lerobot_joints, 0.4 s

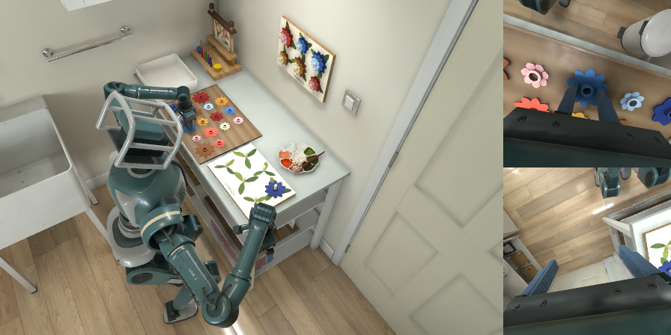R joints 113 80 -92 124 -74 105 -135, 331 -337 182, 0 1 -100, -1 100 1, 110. L joints 84 103 -94 117 87 -81 29, 292 478 26, -1 0 -100, -24 97 0, 34. Torso joints 306. Base. Camera 56 -840 1335, 26 57 -78, 92 -39 2
{"right_j1.pos": 113.4, "right_j2.pos": 80.5, "right_j3.pos": -92.3, "right_j4.pos": 124.1, "right_j5.pos": -74.4, "right_j6.pos": 104.8, "right_j7.pos": -134.8, "right_grip.pos": 100, "left_j1.pos": 84.3, "left_j2.pos": 102.5, "left_j3.pos": -94.5, "left_j4.pos": 117.5, "left_j5.pos": 86.6, "left_j6.pos": -80.9, "left_j7.pos": 28.8, "left_grip.pos": 31, "t1.pos": 305.7, "forward.pos": 0.0, "left.pos": 0.0, "turn_left.pos": 0.0}

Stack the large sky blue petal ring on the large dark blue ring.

{"right_j1.pos": 113.4, "right_j2.pos": 80.4, "right_j3.pos": -92.3, "right_j4.pos": 124.1, "right_j5.pos": -74.4, "right_j6.pos": 104.8, "right_j7.pos": -134.8, "right_grip.pos": 100, "left_j1.pos": 84.2, "left_j2.pos": 102.5, "left_j3.pos": -94.6, "left_j4.pos": 117.1, "left_j5.pos": 86.9, "left_j6.pos": -80.5, "left_j7.pos": 28.3, "left_grip.pos": 14, "t1.pos": 305.6, "forward.pos": 0.0, "left.pos": -0.1, "turn_left.pos": 0.0}
